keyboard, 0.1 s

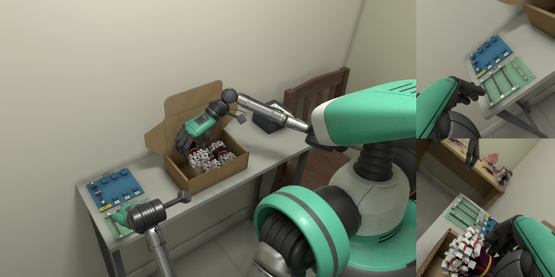R -32 780 843, -20 97 -14, -80 -25 -55, 37, tips 15 20 124, 21 73 125, 4 71 125, -13 81 122, -27 82 109. L -157 775 532, 0 100 0, 56 0 -83, 96, tips 15 12 123, 21 -106 124, 4 -106 125, -13 -107 122, -28 -104 102. Base. Camera 1731, 1 65 76, 100 -2 0

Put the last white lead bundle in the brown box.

R> a2 f6 w2 x14
